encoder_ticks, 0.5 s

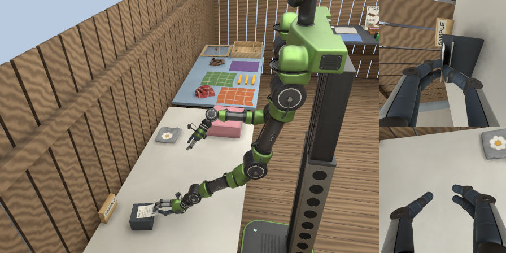R joints -6 -1 95 42 -62 73, 582 -113 193, 57 0 -82, 0 -100 0, 37, tips 0 -28 146, 12 26 147, -12 26 146. L joints 8 9 51 -9 -21 13, 655 316 92, 96 22 -18, -17 -4 -98, 0, tips 0 6 144, 12 -8 146, -12 -7 146. Torso joints 828. Base. Camera 153 1242 1299, 24 -79 -56, -97 -25 -7
1984,2032,3125,2530,1340,2876,37,0,-28,146,12,26,147,-12,26,146,2134,2151,2630,1945,1811,2193,0,0,6,144,12,-8,146,-12,-7,146,828,0,0,2048

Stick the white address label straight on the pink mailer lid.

1984,2032,3125,2530,1340,2875,37,0,-28,146,12,26,147,-12,26,146,2132,2076,2806,1972,1713,2164,0,0,-3,141,12,-1,143,-12,1,143,828,0,0,2048
